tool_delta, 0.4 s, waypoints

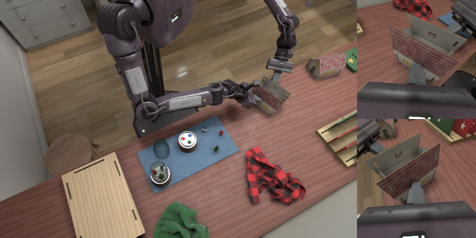R 365 904 548, 78 62 11, 15 -1 -99, 0. L 453 904 629, -20 62 -76, -97 0 25, 0. Base. Camera 970, -1 89 45, 100 1 0

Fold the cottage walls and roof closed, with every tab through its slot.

R511510490505500496501 L510495488503501497501 B500500500
